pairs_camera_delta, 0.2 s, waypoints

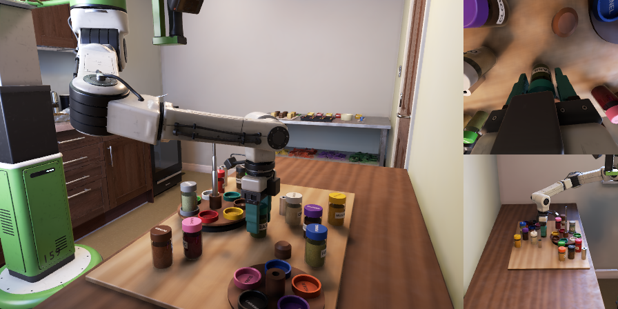R 65 162 746, 1 97 24, -49 21 -85, 56. Base. Camera 386, -1 -97 -24

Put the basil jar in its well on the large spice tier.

position x=-1 y=+4 z=+1 grip=-23 | base forward=+0 left=+0 turn_left=+0.0
